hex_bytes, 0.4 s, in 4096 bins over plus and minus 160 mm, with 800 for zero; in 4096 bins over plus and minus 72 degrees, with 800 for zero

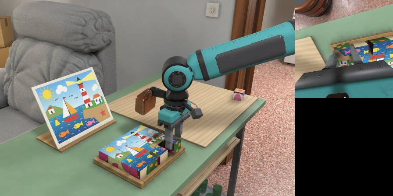R 85 519 806, 0 100 0, -61 0 -79, 39. Camera 577, 0 42 91, 100 -1 0

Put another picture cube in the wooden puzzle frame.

7807FD805800800800B32
